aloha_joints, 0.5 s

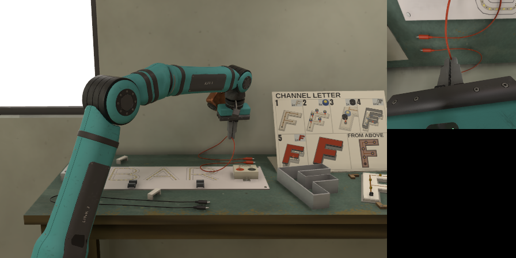R joints 43 20 75 12 76 -55, 703 -536 104, 25 4 -97, -18 98 0, 2. Camera -915 -343 533, 97 -3 -24, -3 -100 0
[0.750, 0.350, 1.308, 0.214, 1.325, -0.967, 0.02]

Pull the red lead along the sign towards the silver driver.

[0.642, 0.172, 1.443, 0.211, 1.358, -0.900, 0.00]
